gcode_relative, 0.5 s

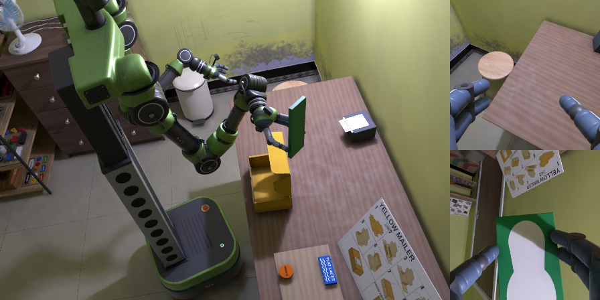R 459 -449 1306, 40 -83 -39, 86 48 -14, 65, tips 0 -40 145, 12 39 147, -12 45 147. L 492 268 1027, 75 5 -66, 7 -100 1, 84, tips 0 51 146, 12 -50 147, -12 -50 147. Base. Camera 87 -1226 2339, 12 63 -77, 91 -37 -16

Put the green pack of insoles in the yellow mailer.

T1 G91 G1 X-13.8 Y85.5 Z-26.0 A4.7 B37.1 C26.8 S50.7
T2 G91 G1 X-0.2 Y0.7 Z-0.1 A0.0 B0.0 C0.0 S84.4
